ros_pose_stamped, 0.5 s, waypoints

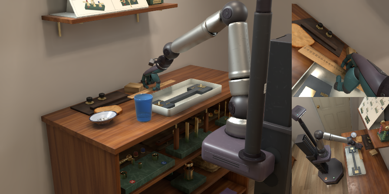R 577 -38 63, 0 1 -100, 100 0 0, 18, tips 17 24 107, 17 68 108, 6 45 63, -10 43 56, -22 42 51. Base. Camera -575 1205 642, 65 -68 -34, -73 -68 -3
pose: {position: {x: 0.5769, y: -0.0384, z: 0.0629}, orientation: {x: -0.707, y: -0.707, z: -0.004, w: 0.003}}
gripper: {position: 0.0175}
thumb: {thumb_x: 0.0172, thumb_y: 0.0239, thumb_z: 0.1072}
index: {index_x: 0.0170, index_y: 0.0681, index_z: 0.1081}
middle: {middle_x: 0.0064, middle_y: 0.0447, middle_z: 0.0630}
ring: {ring_x: -0.0100, ring_y: 0.0425, ring_z: 0.0561}
little: {little_x: -0.0218, little_y: 0.0419, little_z: 0.0510}
base: {forward: 0.0000, left: 0.0000, turn_left: 0.000}

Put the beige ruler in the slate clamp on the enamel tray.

pose: {position: {x: 0.4956, y: -0.1422, z: 0.0522}, orientation: {x: -0.710, y: -0.704, z: 0.000, w: -0.001}}
gripper: {position: 0.0022}
thumb: {thumb_x: 0.0170, thumb_y: 0.0315, thumb_z: 0.1045}
index: {index_x: 0.0183, index_y: 0.0600, index_z: 0.1048}
middle: {middle_x: 0.0064, middle_y: 0.0447, middle_z: 0.0629}
ring: {ring_x: -0.0103, ring_y: 0.0424, ring_z: 0.0561}
little: {little_x: -0.0211, little_y: 0.0412, little_z: 0.0518}
base: {forward: -0.0003, left: 0.0003, turn_left: 0.000}
